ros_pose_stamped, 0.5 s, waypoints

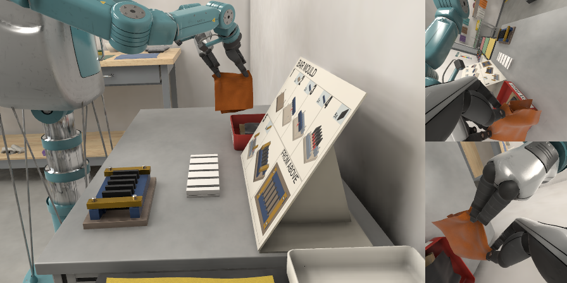R 614 10 189, 48 0 -88, -1 100 0, 0, tips 16 36 125, 17 50 125, 6 45 63. L 528 12 190, 48 1 -88, -1 100 1, 0, tips 15 -38 124, 17 -52 126, 7 -45 63. Base. Camera 508 -1170 383, 0 94 -34, 100 -1 -3
right_pose: {position: {x: 0.6141, y: 0.0105, z: 0.1893}, orientation: {x: -0.003, y: 0.969, z: 0.001, w: 0.248}}
right_gripper: {position: 0.0000}
right_thumb: {thumb_x: 0.0160, thumb_y: 0.0359, thumb_z: 0.1248}
right_index: {index_x: 0.0171, index_y: 0.0502, index_z: 0.1253}
right_middle: {middle_x: 0.0064, middle_y: 0.0450, middle_z: 0.0629}
left_pose: {position: {x: 0.5279, y: 0.0118, z: 0.1898}, orientation: {x: -0.002, y: 0.969, z: 0.003, w: 0.249}}
left_gripper: {position: 0.0000}
left_thumb: {thumb_x: 0.0153, thumb_y: -0.0380, thumb_z: 0.1239}
left_index: {index_x: 0.0165, index_y: -0.0518, index_z: 0.1257}
left_middle: {middle_x: 0.0067, middle_y: -0.0451, middle_z: 0.0625}
base: {forward: 0.0000, left: 0.0000, turn_left: 0.000}

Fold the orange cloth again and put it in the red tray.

right_pose: {position: {x: 0.6142, y: 0.0102, z: 0.1890}, orientation: {x: -0.002, y: 0.969, z: 0.000, w: 0.249}}
right_gripper: {position: 0.0002}
right_thumb: {thumb_x: 0.0190, thumb_y: 0.0692, thumb_z: 0.1090}
right_index: {index_x: 0.0230, index_y: 0.0188, index_z: 0.1075}
right_middle: {middle_x: 0.0064, middle_y: 0.0450, middle_z: 0.0628}
left_pose: {position: {x: 0.5277, y: 0.0116, z: 0.1890}, orientation: {x: -0.002, y: 0.969, z: 0.003, w: 0.249}}
left_thumb: {thumb_x: 0.0191, thumb_y: -0.0688, thumb_z: 0.1087}
left_index: {index_x: 0.0234, index_y: -0.0197, index_z: 0.1074}
left_middle: {middle_x: 0.0067, middle_y: -0.0451, middle_z: 0.0624}
base: {forward: 0.0315, left: 0.0000, turn_left: -0.002}
